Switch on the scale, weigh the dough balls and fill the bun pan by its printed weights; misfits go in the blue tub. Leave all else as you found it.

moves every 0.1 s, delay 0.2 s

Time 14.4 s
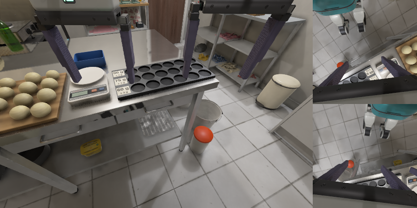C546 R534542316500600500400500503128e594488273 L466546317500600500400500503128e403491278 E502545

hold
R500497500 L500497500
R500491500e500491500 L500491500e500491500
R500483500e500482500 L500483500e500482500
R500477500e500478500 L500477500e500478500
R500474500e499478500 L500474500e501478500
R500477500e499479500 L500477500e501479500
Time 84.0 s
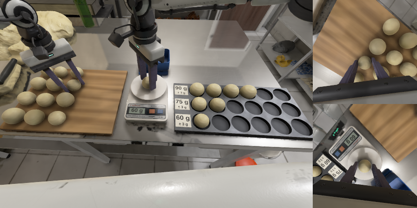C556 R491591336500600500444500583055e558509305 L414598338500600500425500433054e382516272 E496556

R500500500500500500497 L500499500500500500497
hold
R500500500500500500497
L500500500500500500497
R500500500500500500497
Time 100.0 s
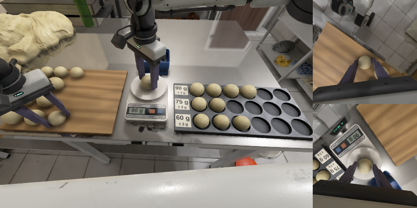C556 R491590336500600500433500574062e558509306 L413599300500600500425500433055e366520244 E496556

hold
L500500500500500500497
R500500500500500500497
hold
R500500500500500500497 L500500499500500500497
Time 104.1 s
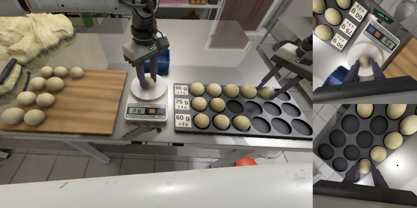C556 R608599331500600500443500583047e631523260 L490591336500600500426500433041e429510296 E496556

hold
hold
hold
R500498500 L500499500
R500492500 L500493500
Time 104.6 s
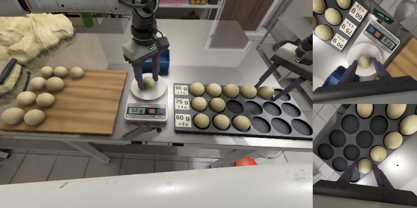C556 R608599331500600500443500582064e631523260 L490591336500600500426500433060e429510296 E496556

R499484500 L499485500
R493476500 L490479502
R484473501 L479478506
R469476502 L466485510
R456484502e490484516 L456495512
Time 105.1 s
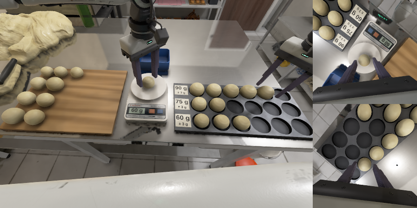C556 R607594331500600500444500583064e631522260 L490587336500600500425500433060e427507295 E496556

R450490502 L451500513
R448495503 L450502513e471501490
R448497503 L450504513
R448497502 L450503513
R448497502 L450503513
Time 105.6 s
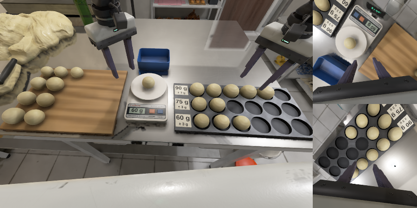C556 R586584332501600500444500583064e625515270 L468582342500600500425500433060e412507291 E496556

R447497503e473486526 L451503513
R448497503e471486525 L451504513
R448496503e469489524 L450504513
R448497502e466491524 L452503513
R448497502e464492522 L455503512
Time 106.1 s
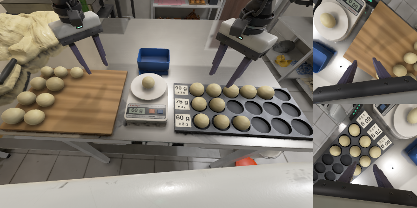C556 R554582334501600500444501583064e610508285 L437584350501600500425500433060e399511286 E496556

R448497503e462494521 L462504510
R448497503e461496519 L469505508
R448497503e459496516 L478506506
R448497503 L487507504
R450497503 L494504502
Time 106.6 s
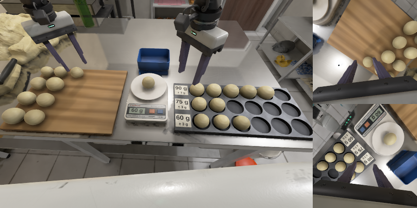C556 R525581335501600500444501583064e588504298 L414586356501600500425500433060e395515284 E496556

R453497502
R459498502
R467501502
R477503501501500501500
R486505501
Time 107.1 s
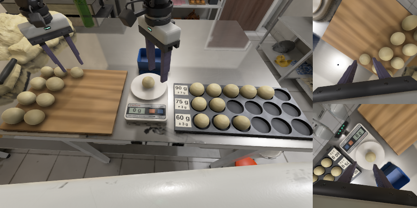C556 R498579336501600499444501583064e564504304 L411588357500600500425500433060e395516284 E496556

R493504501
hold
hold
hold
hold
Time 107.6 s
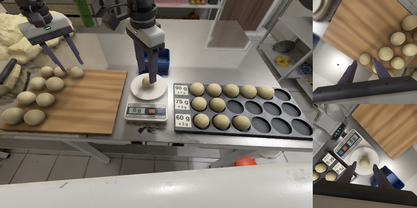C556 R490581336500600500444500583064e558505304 L411588357500600500425500433060e395516284 E496556

R500508500500500500497 L499509501500500500497
R501515500 L498517501
R500518500 L499520501
R500516500e499505502 L500519500
R500513500500500500497e499503501 L500515500501500500497
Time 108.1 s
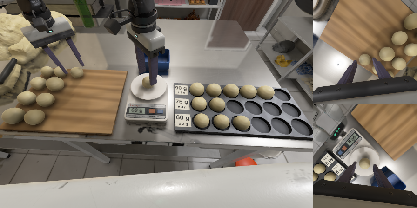C556 R491583336500600500444500583064e558507305 L410590357500600500425500433060e394518284 E496556

R500509500e500501500 L499510500
R500504500500500500497e500501500 L499504500
L500501500
R500500500
L500500500
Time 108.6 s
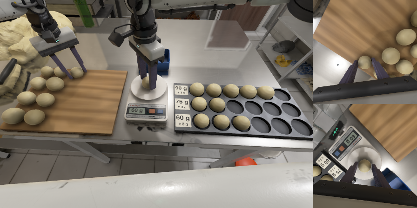C556 R491590336500600500444500583055e558509305 L410598357500600500425500433054e394521284 E496556

R500500500500500500497 L500500500500500500497
hold
R500500500500500500497
hold
R500500500500500500497
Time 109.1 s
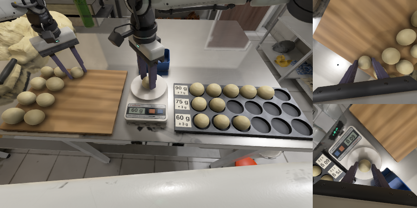C556 R491590336500600500444500583049e558509305 L410598357500600500425500433054e394521284 E496556

L500500500500500500497
hold
L500500500500500500497
R500500500500500500497
hold
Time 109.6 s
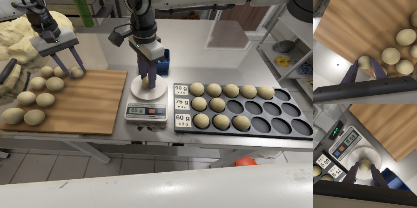C556 R491590336500600500444500583047e558509305 L410598357500600500425500433048e394521284 E496556

L500500500500500500497
R500497500 L500497500
R502493499500500500497 L500492500
R510490496 L503482499500500500497
R521490492 L509475497
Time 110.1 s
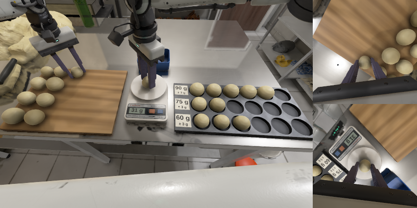C556 R491589336500600500444500583045e558509305 L410598357500600500425500433045e394521284 E496556

R533493487 L523476494
R542497483 L537481490e507484502
R547499481500500500497 L547489488499500501497
R550500480 L551497487
R551500479 L551501486
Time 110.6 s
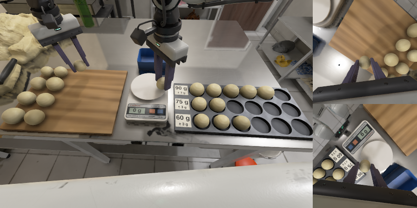C556 R507586330500600501444499583043e573504303 L423587354500600500425500433043e395514284 E496556

R550499479e546498477 L552501486500500499500
R550500479e545500473 L553500486
R551500480e545505470 L552501486
R551500480499500499497e544509467 L551501486500500499497
R551499480e542512464 L551501486
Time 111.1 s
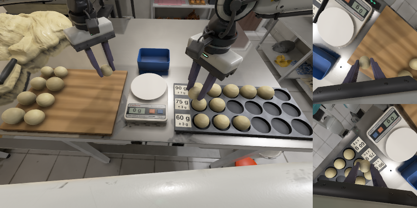C556 R532586320499600501444499583042e601504291 L449587347499600500426500433042e404511288 E496556

R551500480e540516460 L549501486
R551500480e536520457 L547501487
R551500479 L541501489
R550500480 L535502491
R549502481 L528504493
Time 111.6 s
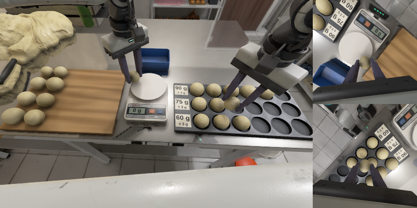C556 R563586307499600501444499583041e625512269 L479588339500600500426500433041e419509294 E496556

R546505482 L521506495
R537513485 L511508497e510500502
R527520489 L503508499
R515522494 L500504500
R505521498
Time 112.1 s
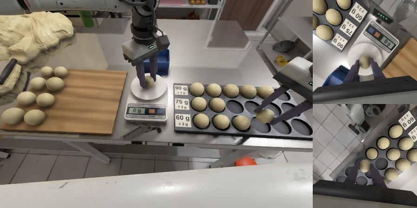C556 R586590298499600501444499583041e636530243 L490591336500600500426500433040e429510296 E496556

R501516500 L500500500
R501511500
R501505500
R500501500
hold
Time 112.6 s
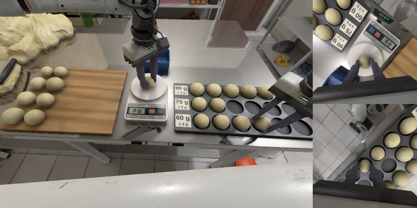C556 R589599297500600500444500583041e637534239 L491592336500600500426500433041e429510296 E496556

hold
R500500500500500500519 L500500500500500500530
hold
hold
hold
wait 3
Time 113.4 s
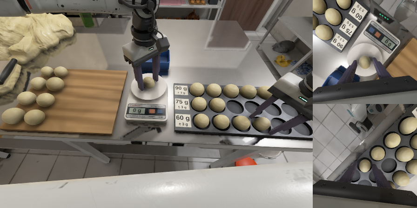C556 R589599297500600500444500583060e637534239 L491592336500600500426500433070e429510296 E496556

hold
R500496500 L500496500
R500488500 L500488500
R496480502 L494481500
R490473504 L484478501
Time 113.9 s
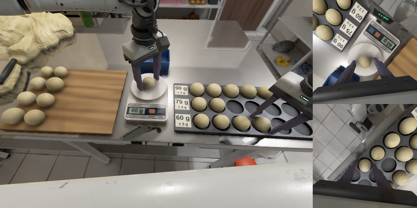C556 R589598297500600500444500583060e637534239 L491590336500600500426500433071e429510296 E496556

R478473509 L471481502
R465480514 L458489502
R456488518 L450496502
R452493519 L448500502
R451496519e473469547 L448502502e465500484
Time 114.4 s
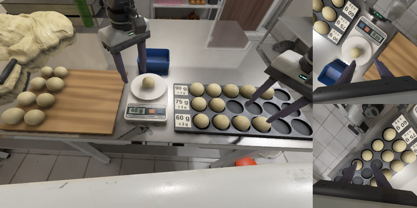C556 R579586301500600501444500583060e634525251 L478581337500600500426501433071e418505292 E496556

R451497520e469472544 L448502502
R452496520e466478541 L448501502500500501500
R451496520e463482539 L447502502
R451497520e460485536 L447502502
R451497520e459489532 L448502502
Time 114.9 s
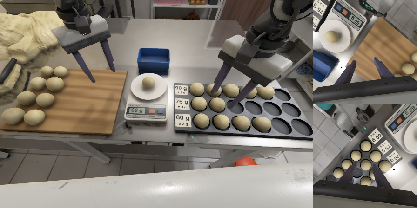C556 R550583313501600500444501583060e618509277 L446582338500600501425501433071e398506283 E496556

R452497520e458492528 L448502502
R452496520e456494525 L448501502
R452496520e455496522 L449501502
R452497520 L451502502
R453497520 L456503501
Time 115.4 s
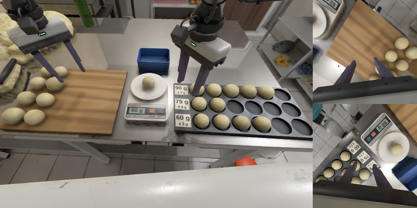C556 R522581323501600500444501583060e593502295 L417583339500600500426501433071e384510272 E496556

R455497520 L463503501
R459498517 L472504501
R466499514 L481506501
R475502512 L489505501
R483504509
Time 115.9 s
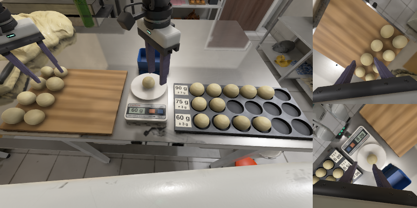C556 R497579333501600499444501583060e568504303 L397585339500600500426500433071e378514266 E496556

R490504505 L500501500
R496502502
hold
hold
hold
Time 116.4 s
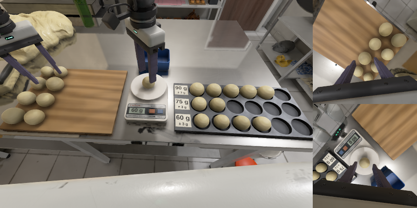C556 R490581336500600500444500583060e558506305 L395586339500600500426500433071e378515266 E496556

hold
R501508500500500500497 L501510500500500500497
R501516500 L501520499
R500518500 L500524500
R500516500e499503501 L500521500500500500497
R500513500 L500516500
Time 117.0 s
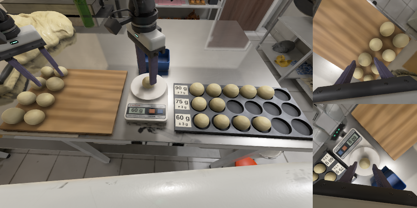C556 R491584336500600500444500583060e559508305 L395590339500600500426500433068e377516266 E496556

R500509500 L500512500
L500506500
hold
hold
R500500500500500500497 L500500500500500500497
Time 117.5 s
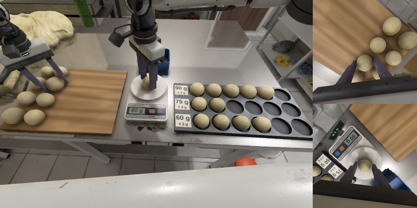C556 R491590336500600500444500583057e558510306 L395599339500600500426500433065e377519267 E496556

hold
hold
hold
R500500500500500500497 L500500500500500500497
hold
R500500500500500500497 L500500500500500500497
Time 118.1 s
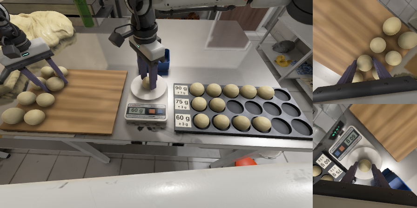C556 R491590336500600500444500583054e558510306 L395598339500600500426500433062e377519267 E496556

hold
R500499500500500500497 L500499500
R500497500 L500496500500500500497
R501494500 L501491500
R509491497500500500497 L504482500e502489499
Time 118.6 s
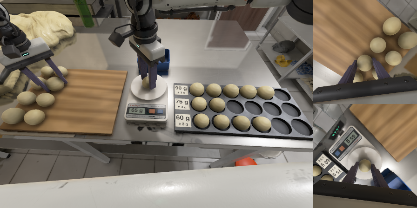C556 R491590336500600500444500583048e558510306 L395598339500600500426500433058e377519267 E496556

R519491493 L509475500500500500497
R531493489 L523474499
R539496486500500500497 L538479498
R545499484 L548489499500500500497
R548500483 L553497499
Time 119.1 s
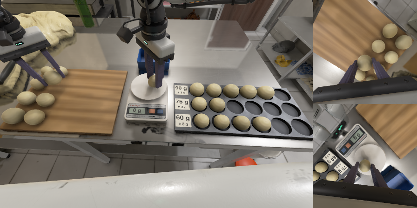C556 R499586333500600501444500583045e567506304 L400589339500600500426500433055e379514267 E496556

R549500483 L554501498
R549499483499500500497e545498479 L554501498e521492519
R549500483e543499476 L554502497500500500497e524492519
R548500483 L554501497e526494520
R549500482 L554501498e528496520
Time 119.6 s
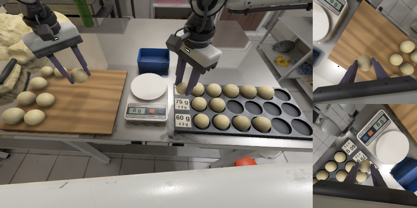C556 R525586324499600501444499583043e594505295 L429586338499600500426500433053e388511276 E496556

R549499483 L554501498e530496519
R549499483 L554501498e533497518
R548499483499500499497 L553501498500500499497e535498517
R549500483 L552501498e535500516
R549500483 L549501498e536500514
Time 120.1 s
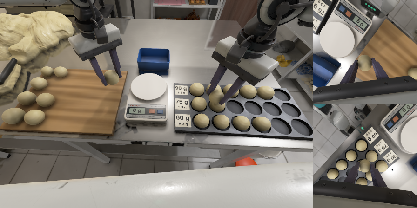C556 R552586315499600501444499583042e618509277 L459587337499600500426499433051e405508288 E496556

R549500483 L543502499
R549500483 L536503499
R549499483 L529504499
R549499483 L522505499
R547502484 L512507500
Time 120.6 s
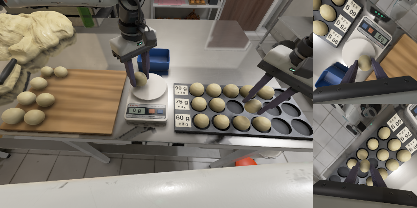C556 R579586305499600500444499583041e634523253 L484588336499600500426499433050e424509295 E496556

R542507486 L504507500
R533514489 L500505500
R523520493
R513522496e499510488
R505520499e499507495
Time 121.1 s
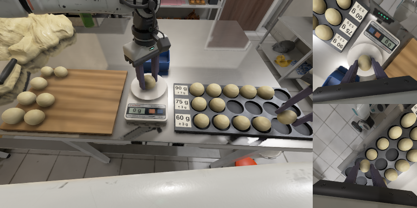C556 R603589297499600500443499582041e637539232 L491592336499600500426500433050e429511296 E496556

R501514500e500502497
R500509500e500499499
R500505500e500500499
Re500499500
hold
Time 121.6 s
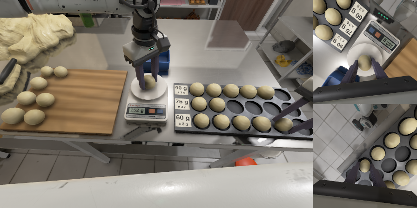C556 R606599296500600500444500583041e637541228 L491591336500600500426500433050e429511296 E496556

hold
R500499500500500500529 L500500500500500500517
hold
hold
hold
